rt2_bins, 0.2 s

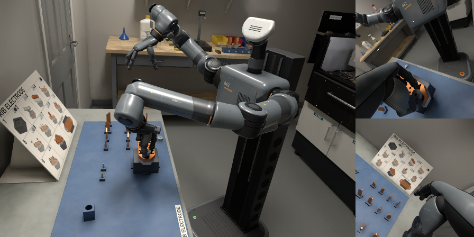R 452 -280 306, 0 0 -100, 95 -31 0, 96, tips 17 -13 122, 29 106 123, 6 107 125, -18 107 121. L 595 89 125, 0 0 -100, 75 66 0, 9, tips 17 -28 124, 25 -63 125, 6 -45 64, -14 -43 56. Base. Camera 938 779 650, -49 -74 -45, -85 51 9

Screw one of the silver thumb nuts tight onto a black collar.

0 128 129 128 128 128 128 0 128 128 128 128 128 128 128 128 128 128 128 128 128 128 128 128 128 140 228 128 131 129 128 124 129 128 128 128 128 128 128 128 128 128
